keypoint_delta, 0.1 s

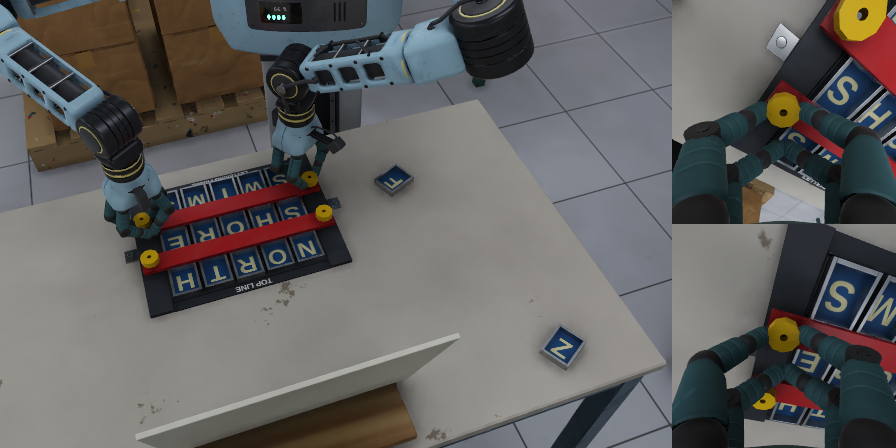R -316 858 687, 1 100 0, 81 -1 59, 20, tips 18 -18 130, 19 18 131, -19 5 126, -19 -5 126. L -64 860 807, 0 100 0, -58 0 -81, 20, tips 19 17 130, 19 -19 130, -19 -5 125, -19 5 125. Base. Camera 900, 0 78 63, 100 0 0

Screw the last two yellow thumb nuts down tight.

R490499498505499524490500476t500532483i500455468m500471478r500528479 L512499507499501525501501475t500472485i500543470m500527480r500473480 B500500500
